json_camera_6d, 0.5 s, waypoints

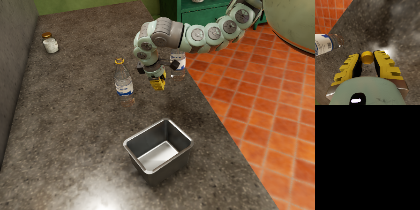R 11 -89 896, 29 51 81, -15 86 -49, 25. Camera 1420, -5 -73 -68
{"arm": {"position": [0.011, -0.089, 0.896], "rotation": [0.946, -0.022, -0.324, -0.148, 0.859, -0.490], "gripper": 0.025}}

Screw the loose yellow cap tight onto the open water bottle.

{"arm": {"position": [0.006, -0.121, 0.860], "rotation": [0.956, -0.060, -0.288, -0.092, 0.868, -0.488], "gripper": 0.007}}
